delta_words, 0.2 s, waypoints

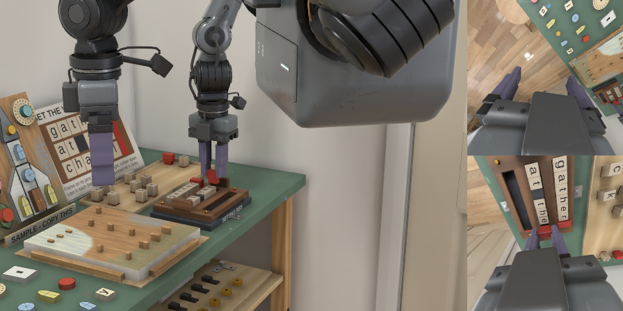R -43 511 1493, 0 100 0, -88 0 47, 27. L -180 319 956, 0 100 0, -19 0 98, 94. Base. Camera 587, 0 31 95, 100 0 0

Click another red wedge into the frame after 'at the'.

R down 5 near 1 close 26 B500500500
